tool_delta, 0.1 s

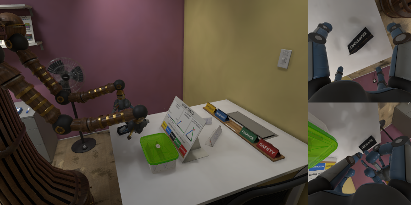R -172 659 1015, -26 75 60, -37 -65 66, 15, tips 0 0 179, 35 0 132, 0 34 132, -34 0 132. L -271 699 1220, 0 100 0, -87 0 -49, 195, tips 0 109 179, 110 0 179, 0 -109 179, -109 0 179. Base. Camera 814, -2 42 91, 100 5 0

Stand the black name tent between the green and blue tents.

R500500500500500500501t500500499i500500500m500500500r500500500 L500499515500499499480t500487500i487500500m500512500r512500500 B500500500
